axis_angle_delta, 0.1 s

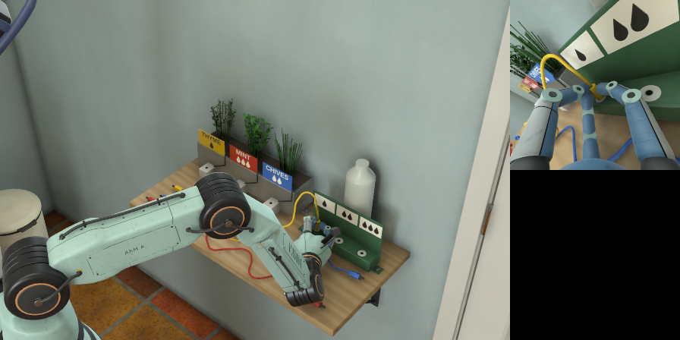R 680 80 49, 63 76 -13, 22 -34 -91, 12, tips 0 -17 147, 12 4 146, -6 -11 138. Base. Camera -115 -1028 1290, 38 69 -62, 87 -49 0

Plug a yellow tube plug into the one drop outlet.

position: 0.0 0.4 -0.2; rotation: -0.30 0.94 0.14 0.9; gripper: 4.9; thumb: 0.0 4.3 -3.4; index: -4.4 -2.3 -5.2; middle: 3.5 -0.6 -3.6
base: 0.0 0.0 0.0
